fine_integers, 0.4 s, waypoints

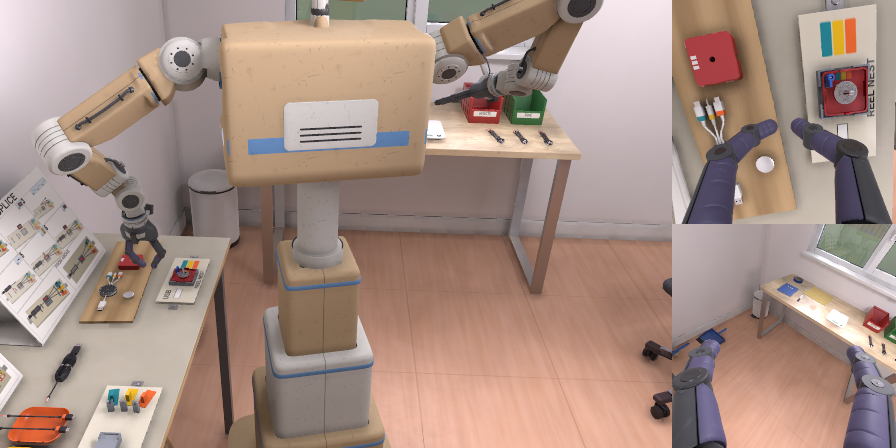R 269 -441 469, 88 23 -40, 34 -92 21, 126, tips 0 -74 146, 0 74 147. L 175 420 71, 20 -7 -98, -32 -95 1, 13, tips 0 15 146, 0 -14 147. Base. Camera -1309 254 1001, 85 -19 -49, -21 -98 3
26890,-44144,46933,-25427,-6318,-17059,12610,0,-7437,14613,0,7363,14674,17506,42042,7105,30432,-4928,3258,1290,0,1518,14598,0,-1433,14672,0,0,0

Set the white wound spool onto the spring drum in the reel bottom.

26897,-44190,46903,-25438,-6305,-17034,12610,0,-7436,14613,0,7361,14675,14942,49604,6335,30042,-381,9008,1306,0,1523,14595,0,-1444,14667,5,2,0
